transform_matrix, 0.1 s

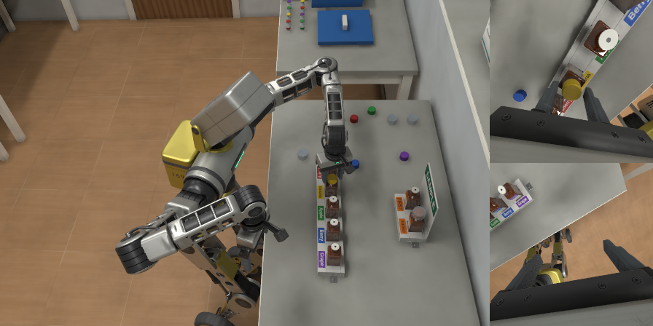R 281 -290 326, 0 0 -100, 0 -100 0, 110. L 371 167 111, 0 0 -100, -81 -59 0, 46. Base. Camera 588 -893 1469, -30 58 -76, 92 37 -8
right matrix: 1.000 -0.001 0.001 0.281 -0.001 -1.000 0.000 -0.290 0.001 0.000 -1.000 0.326; gripper: 0.110
left matrix: 0.589 -0.808 -0.004 0.371 -0.808 -0.589 0.001 0.167 -0.003 0.002 -1.000 0.111; gripper: 0.046
base: 0.000 0.000 0.000

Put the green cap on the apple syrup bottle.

left matrix: 0.588 -0.809 -0.004 0.371 -0.809 -0.588 0.001 0.167 -0.003 0.002 -1.000 0.118
